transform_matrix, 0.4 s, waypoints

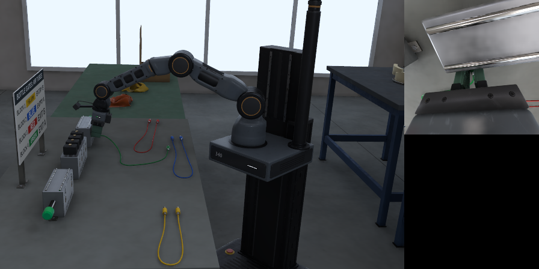R 464 -484 53, 14 -12 -98, -65 -76 0, 13. Base. Camera 1536 1131 699, -69 -65 -32, -70 72 4
matrix: 0.743 -0.654 0.145 0.464 -0.642 -0.757 -0.124 -0.484 0.191 -0.001 -0.982 0.053; gripper: 0.013
base: 0.000 0.000 0.000

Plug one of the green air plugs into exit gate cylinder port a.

matrix: 0.740 -0.654 0.155 0.464 -0.642 -0.756 -0.128 -0.483 0.200 -0.004 -0.980 0.054; gripper: 0.030
